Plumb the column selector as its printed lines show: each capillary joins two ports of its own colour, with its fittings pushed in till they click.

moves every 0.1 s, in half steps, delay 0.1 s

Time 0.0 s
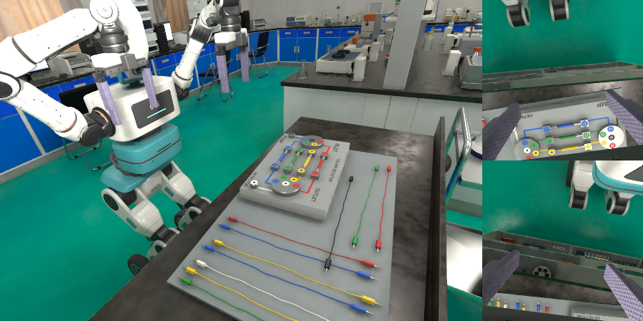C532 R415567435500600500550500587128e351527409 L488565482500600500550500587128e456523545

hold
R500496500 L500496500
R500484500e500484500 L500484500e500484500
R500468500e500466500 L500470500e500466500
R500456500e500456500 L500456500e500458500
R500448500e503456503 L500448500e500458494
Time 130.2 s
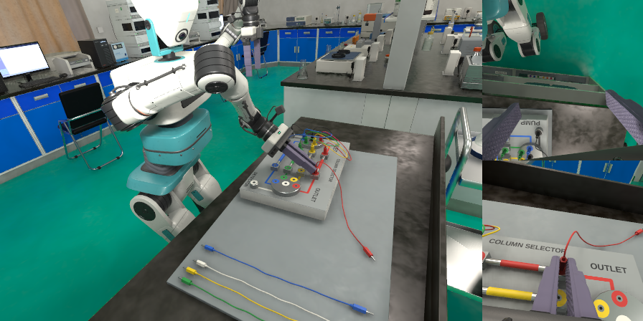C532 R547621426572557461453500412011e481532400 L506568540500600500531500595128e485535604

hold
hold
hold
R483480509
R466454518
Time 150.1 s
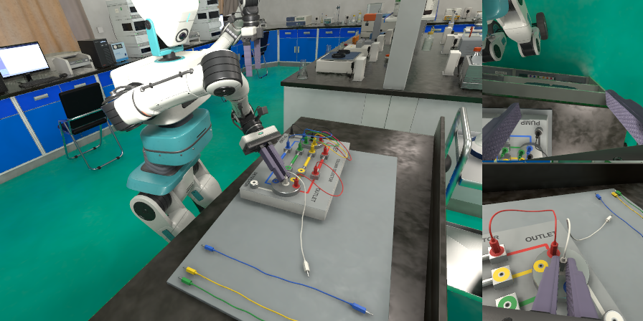C532 R522621416544557430415501447011e484536404 L507568540500600500531500595128e485535604

hold
R500500500
hold
hold
R490480516
R479456530
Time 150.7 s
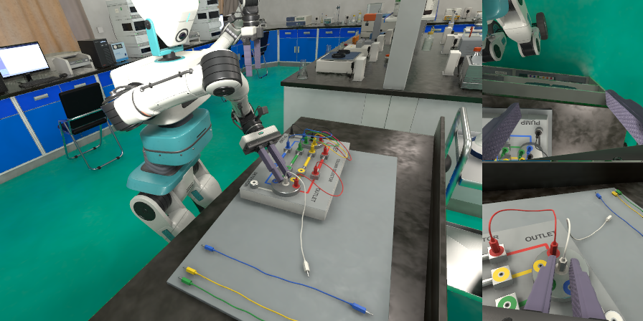C532 R522621416543558431415500447021e484536404 L507568540500600500531500595128e485535604

R479426530503494503500
R485408519507486507500
R491414495517468514500e426428409
R497432472524450521500
R501454456526442528500
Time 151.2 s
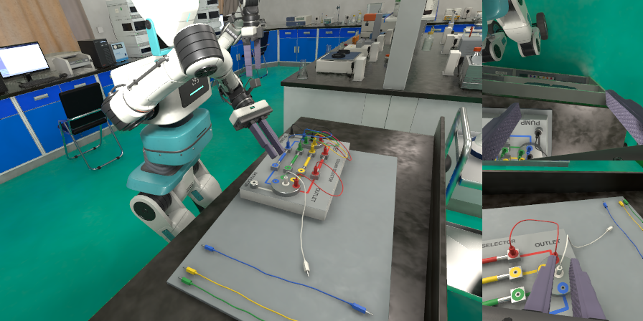C532 R517600419549567445426499433021e474522395 L507568541500600500531500595128e485535604

R503474450525440532500
R506488448519440535500
R506496445515440537500
R507502443511440538500
R507508443508440538500
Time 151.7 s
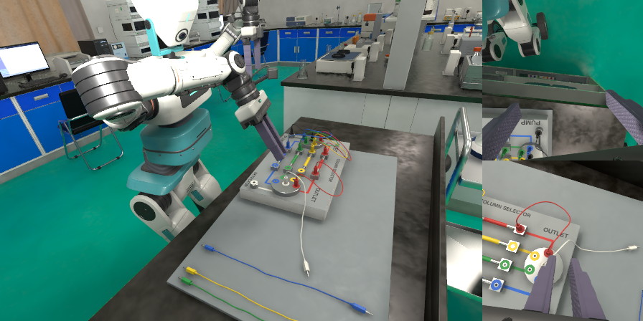C532 R519595404540591491479500402021e439530357 L506568540500600500531500595128e485535604

R506512445504438540500
R506514445498436540500
R506516445492436540500
R506518445488438538500e563496533
R505520446484438537500
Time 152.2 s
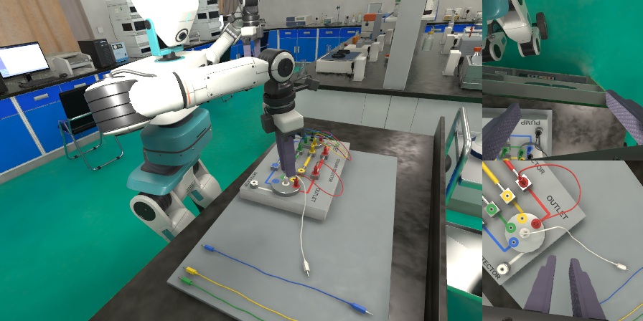C532 R520598390508600503531501405021e445535357 L506568540500600500531500595128e485535604

R505522446478438534500
R506524448474438533500
R507524446471438530500
R505524446468438525500
R506524448465438522500
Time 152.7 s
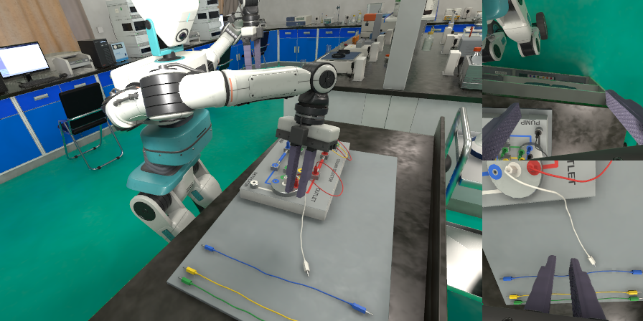C532 R522605376481595477578501437021e462535369 L507568541500600500531500595128e485535604

R506524448464438518500
R507526446462440513500
R506528439463442509500e489494492
R507532432466448506500
R507532435479466502500
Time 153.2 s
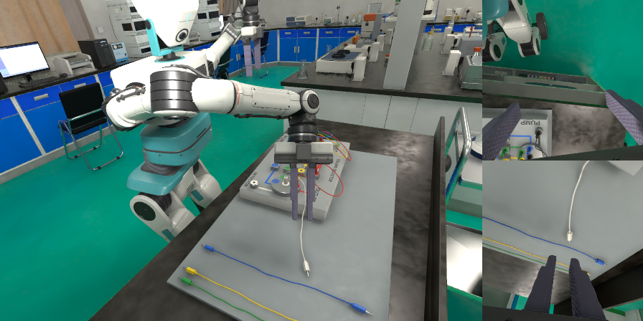C532 R523612360493578438599500489021e465536371 L507568541500600500531500595128e485535604

R506528445490486499500
R504516465496496499500
R501506487
hold
hold
R500532500500502500500e507530496
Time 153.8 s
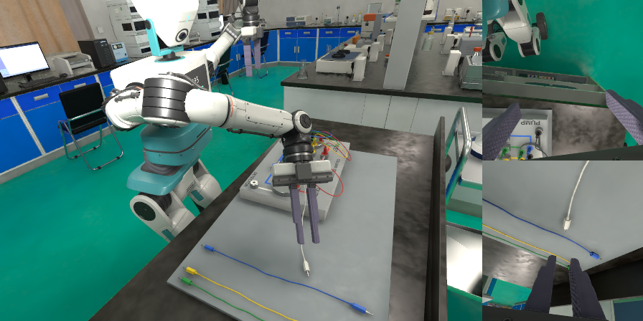C532 R525617350500573432600500500021e462538368 L506568541500600500531500595128e485535604

R499564501500504500500e514548497
R499574501500504500500e516546501
R501562501500504500500
R501550501
R499540501
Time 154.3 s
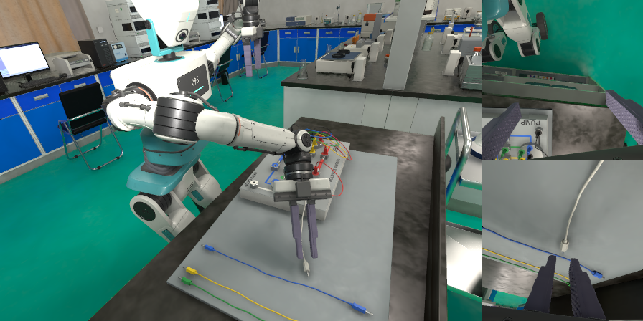C532 R525631350498573431600500497021e465547368 L507568540500600500531500595128e485535604

R499526501
R500516500
hold
hold
R500504500501500499479
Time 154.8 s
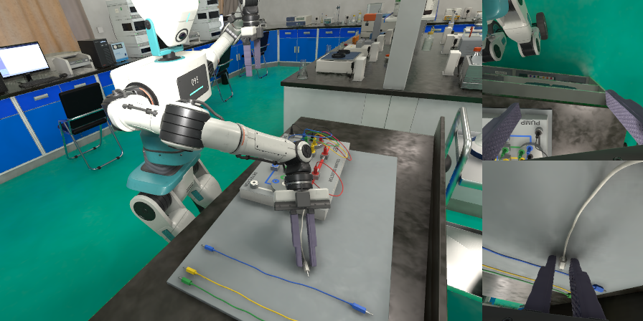C532 R524637351498573431600500497021e467551369 L506568541500600500531500595128e485535604

hold
hold
hold
hold
hold
R499476504
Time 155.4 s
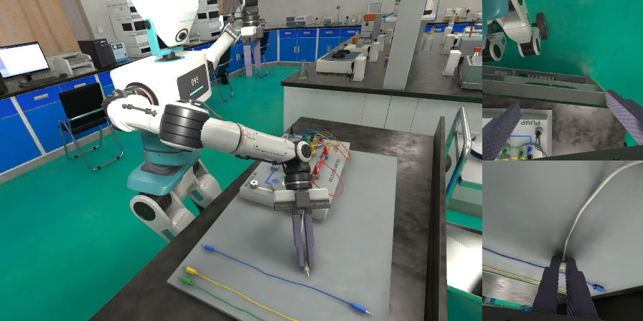C532 R524637351498573432600500497011e466551369 L506568541500600500531500595128e485535604

R496446510503506500500
R490432519506530500500
R488440527513556498500
R489452531517570497500
R488462527518574493500
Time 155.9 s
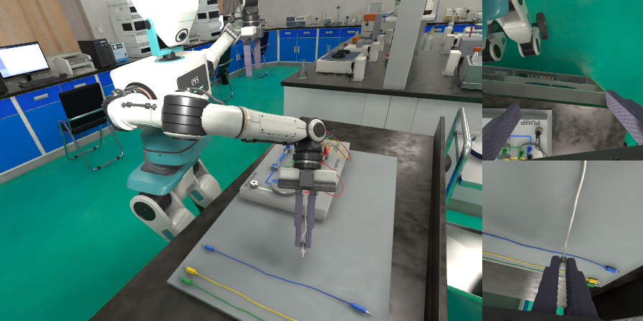C532 R522623355481578440595499469011e468546371 L507568541500600500531500595128e485535604

R489468526520572488500
R489470526518572484500
R488472527517572480500
R488476527515572479500
R488478530512572476500
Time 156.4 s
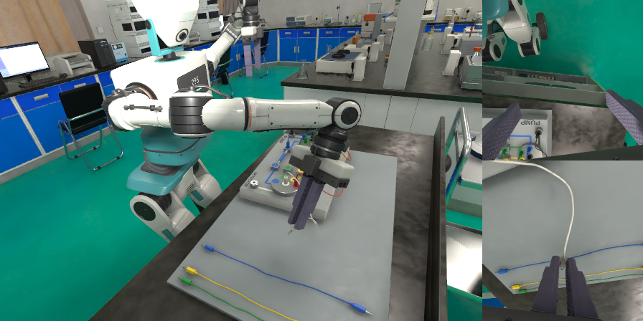C532 R519615363463590476553499415011e470547373 L507568541500600500531500595128e485535604

R486482534509572476500
R485484536505572474500
R485486536502572474500e433484452
R485488536498572473500
R484492537494574475500
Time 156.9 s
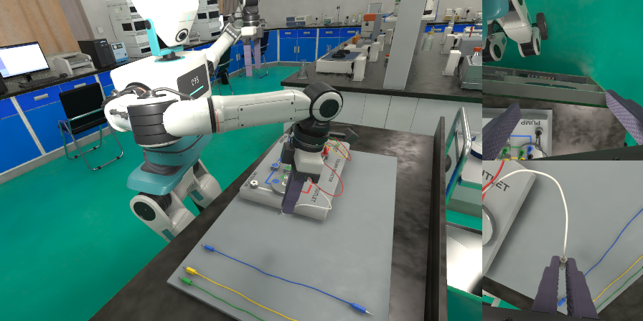C532 R515610372480598502488499401011e456544362 L507568540500600500531500595128e485535604

R485494538491574475500
R485494538490574476500
R482496541485572478500
R480500547478568479500
R476500563467550474500e509466514
